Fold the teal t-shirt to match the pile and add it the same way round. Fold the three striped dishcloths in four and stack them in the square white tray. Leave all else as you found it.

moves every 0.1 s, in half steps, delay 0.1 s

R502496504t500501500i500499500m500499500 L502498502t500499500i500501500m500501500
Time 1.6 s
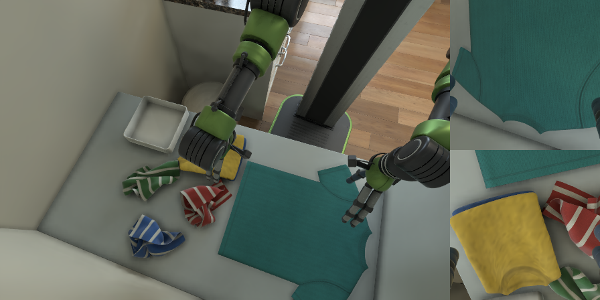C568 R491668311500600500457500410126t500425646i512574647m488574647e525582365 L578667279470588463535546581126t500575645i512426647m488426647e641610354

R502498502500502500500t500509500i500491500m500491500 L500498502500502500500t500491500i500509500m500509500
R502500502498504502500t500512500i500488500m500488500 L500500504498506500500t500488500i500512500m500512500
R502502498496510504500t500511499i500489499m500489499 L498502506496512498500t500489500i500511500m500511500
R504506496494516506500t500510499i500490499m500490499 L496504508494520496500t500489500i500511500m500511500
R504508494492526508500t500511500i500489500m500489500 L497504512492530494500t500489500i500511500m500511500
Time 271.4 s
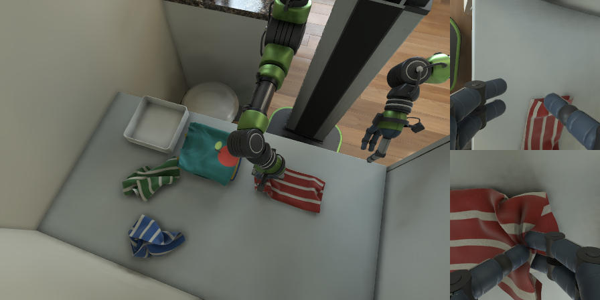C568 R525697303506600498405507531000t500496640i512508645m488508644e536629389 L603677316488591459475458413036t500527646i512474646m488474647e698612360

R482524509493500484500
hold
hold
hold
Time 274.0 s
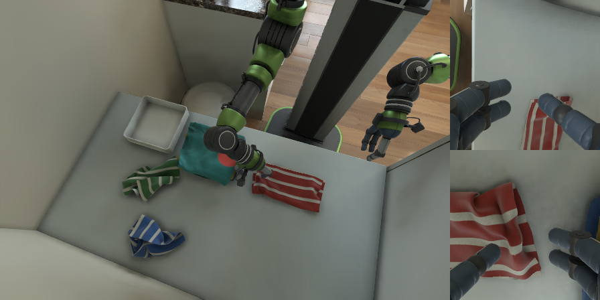C568 R515699307516599495407517532047t500467645i512532647m488531646e533629388 L603677316488591459475458413021t500519644i512480645m488481645e698612360

R496470500510506497500m500501500 L498498502t500504502i500498501m500497501
R494462500512508497500 L492498500m500496502
R494458500514510497500 L480496497504500500500m500495502
R492458500514510499500t500496500i500504500m500505500 L464496494506500500500t500503501
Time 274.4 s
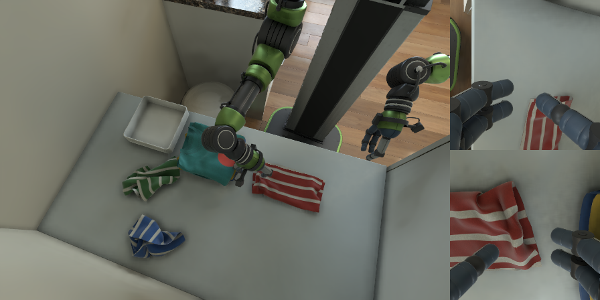C568 R515694307517599499408516536050t500466645i512533647m488533646e532629387 L603677316488591459475458413023t500520645i512480646m488480646e697612360

R490458501514510499500t500490500i500510500m500510500 L445494489510502499500
R488460501514510497500 L429494486512502499500
R486462501514514493500 L413494481514502501500
R486464501515518489500m500503500 L399494478518502501500
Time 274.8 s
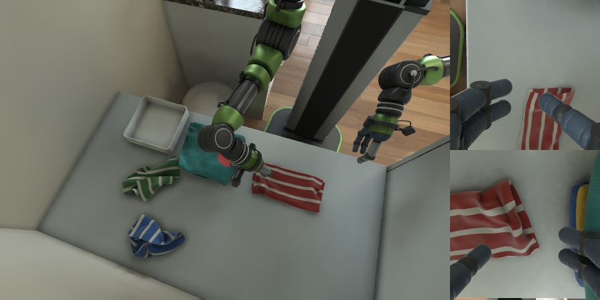C568 R513688307518598506410514542067t500457645i512541647m488541647e531628385 L594677314488593464474462411026t500522645i512479646m488479647e691616364

R484464501515522487500 L386494473520502501500
R484464499517524487500 L376494469522502501500
R480466501517524487500 L370494467522502501500
R480466499517524487500 L366494466524502501500
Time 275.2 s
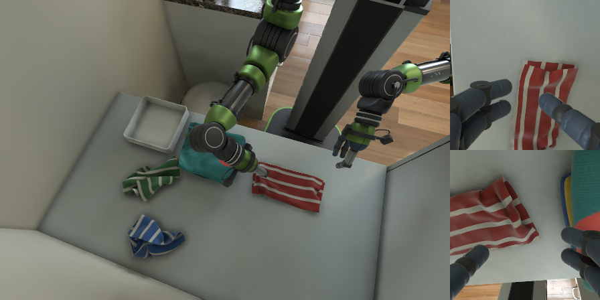C568 R511683307525596512417516553069t500456645i512543647m488543647e529627383 L577676310488596475474472408026t500522645i512479646m488479647e674624365

R478466499517524487500 L364496464522502499500
R476466499517524487500 L363500460520502497500
R474466500517524485500 L363508460518500493500
R472466500517524485500 L367516460516500491500
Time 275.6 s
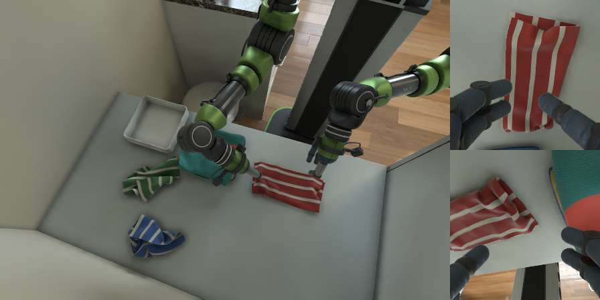C568 R507677306534593516425516565069t500456645i512543647m488543647e526626380 L556677305489598486472484405026t500522645i512479646m488479647e651630360

R470468500517524485500 L374524461513500489500
R470470500517524487500 L384530463513500489500
R470470500517526487500 L394532466511500489500
R468472500517526487500 L406532467510500491500
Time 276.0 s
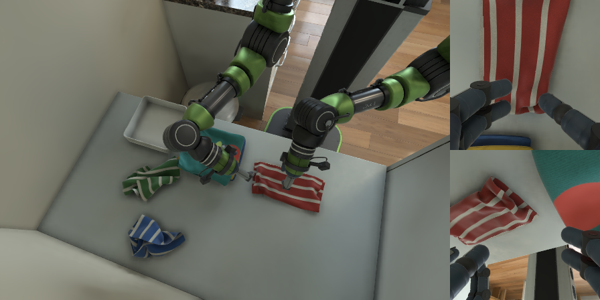C568 R503673306544588520436515575069t500456645i512543647m488543647e521624377 L536681299495600494472493404026t500522645i512479646m488479647e628629351

R466470498517524487500 L420530473508500494500
R466472498517524487500 L435526478508500496500
R468474498515522489500 L453518485
R472480500513520489500 L469512490504500498500
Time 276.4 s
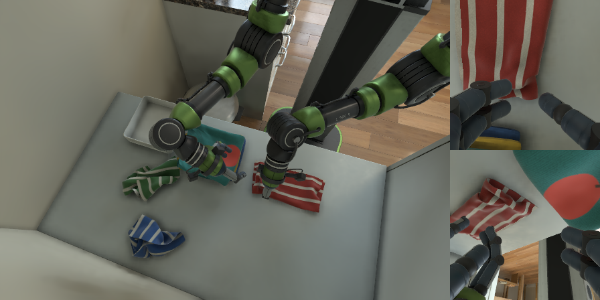C568 R497668306553582521447512584069t500456645i512543647m488543647e517622374 L523686294499600499472499404026t500522645i512479646m488479647e611624344

R480484499510514491500 L486506495
R488490501508510496500
R494492500
R498494500502502500500 L502498500
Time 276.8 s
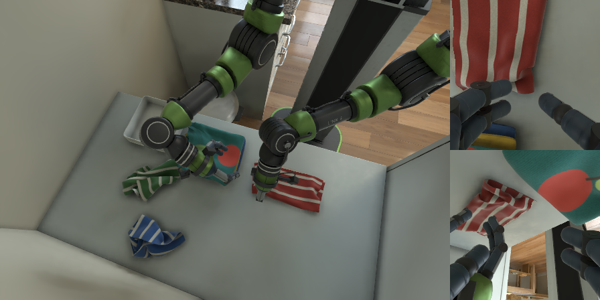C568 R494666306558579521455509589069t500456645i512543647m488543647e513621373 L520687293500600500472500404026t500522645i512479646m488479647e606622342

hold
R502498502
hold
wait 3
R506498500
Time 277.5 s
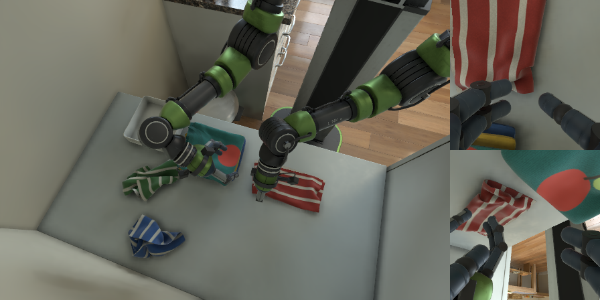C568 R494666306558578522455509589069t500456645i512543647m488543647e513620372 L520687293500600500472500404026t500522645i512479646m488479647e606622342

L504498500
hold
hold
hold
L500506500
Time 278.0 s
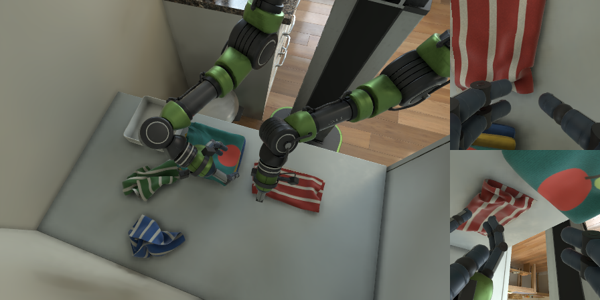C568 R494666305558578522455509589069t500456645i512543647m488543647e513620372 L520687293500600500472500404026t500522645i512479646m488479647e606622342

L498514498
L494526496
L492534494
L494540494
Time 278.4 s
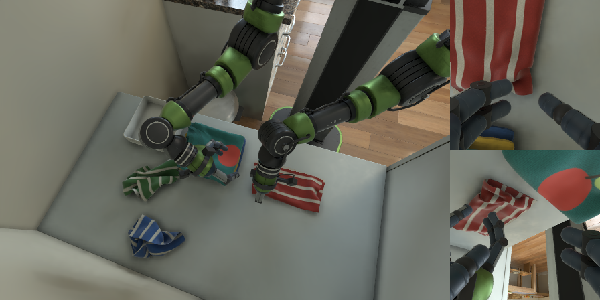C568 R494666305558578522455509589069t500456645i512543647m488543647e513620372 L520690292500600500472500404026t500522645i512479646m488479647e605622341

L494542494
L498544496
L498542498
L500544500
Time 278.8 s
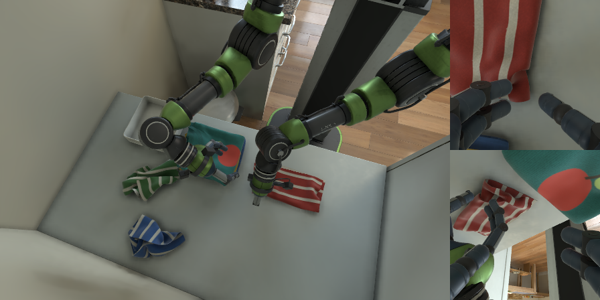C568 R494666305558578522455509589069t500456645i512543647m488543647e513620372 L518696291500600500472500404026t500522645i512479646m488479647e602620340

L502544502
L502538502
L502530502
L504520504
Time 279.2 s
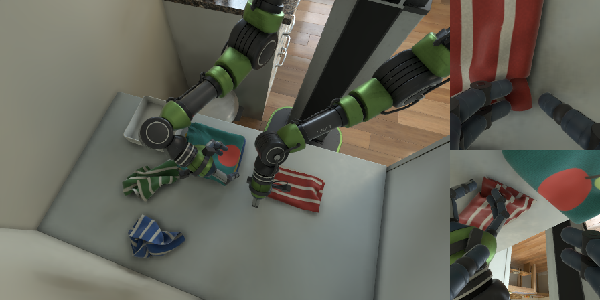C568 R494666305558578522455509589069t500456645i512543647m488543647e513620372 L518703291500600500472500404026t500522645i512479646m488479647e599619339

hold
hold
L504504502i500499501
hold
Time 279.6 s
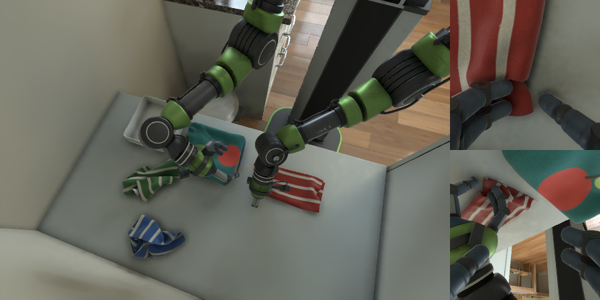C568 R494666306558578522455509589069t500456645i512543647m488543647e513620372 L518704292500600500472500404025t500522645i512479646m488480646e599618339

Lm500498501
Li500499501
L504504502510500497500m500498501
L504506502520500495500
L504506504520498495500t500495499i500503500m500502500
L506506506514498495500t500490497i500507498m500507498
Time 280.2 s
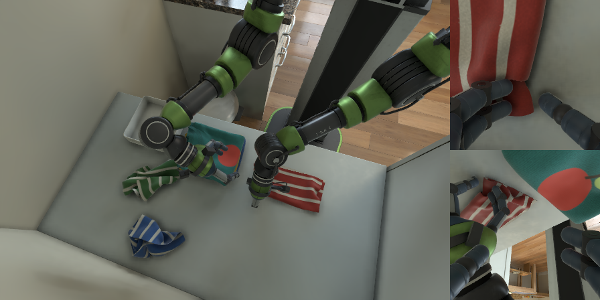C568 R494666306558578522455509589069t500456645i512543647m488543647e513620372 L518705292501600504472504404025t500522645i512480647m488480646e597617338

L509508512t500481493i500514495m500514495
L509506514t500481492i500516494m500516494
L507502512t500483493i500515495m500514495
L507500512t500491496i500509497m500509497
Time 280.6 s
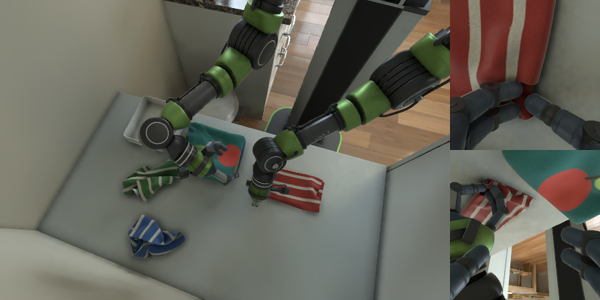C568 R494666305558578522455509589069t500456645i512543647m488543647e513621372 L518705293503599510472510404000t500506640i512491643m488490643e596616336

L507500510t500494498i500505499m500509498
L507502512t500491497i500507498m500511497
L507502512t500486493i500511495m500515494
L509504514t500484491i500513494m500517492
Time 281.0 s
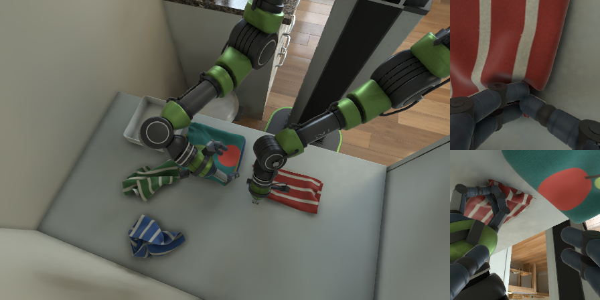C568 R494666305558578522455509589069t500456645i512543647m488543647e513620372 L519705294503599510472510404000t500504640i512495642m488492644e597617337

L509504514t500484491i500513494
Lt500485491m500516492
hold
L506504506t500484491m500516492
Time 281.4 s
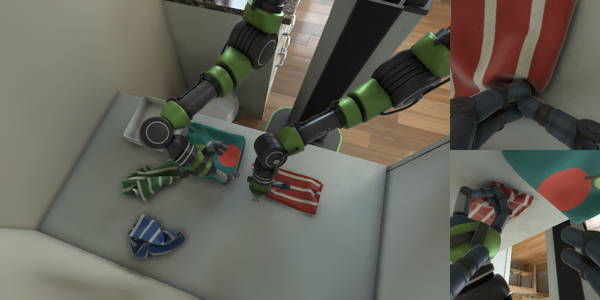C568 R494666306558578522455509589069t500456645i512543647m488543647e513620372 L519705296503600510472510404000t500502639i512497642m488494643e598618338

hold
hold
Li500513493m500517492
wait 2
Li500514493
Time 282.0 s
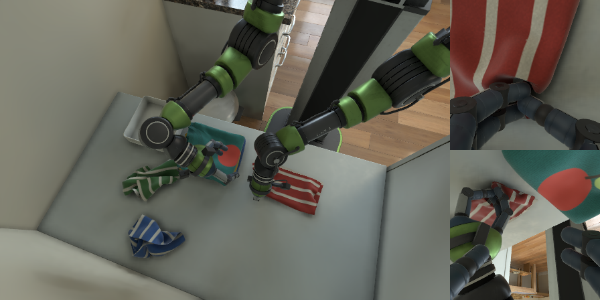C568 R494666305558578522455509589069t500456645i512543647m488543647e513620372 L519705296503599510472510404000t500502640i512496643m488494644e598618338

L506502502
L506496502498500500500
L508488502496500500500
L508476502492500502500t500483490
L508468502490500503500
L508462502490500503500i500514493m500514493
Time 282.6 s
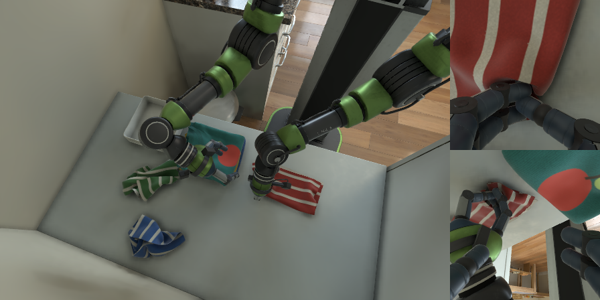C568 R494666305558578522455509589069t500456645i512543647m488543647e513620372 L520704296502600508472508404000t500500639i512497643m488497643e600619339

L508460502490500503500
L508464500490500503500
L508468500490500503500t500509507i500496504m500496504
L506478500t500507507i500497504m500498504
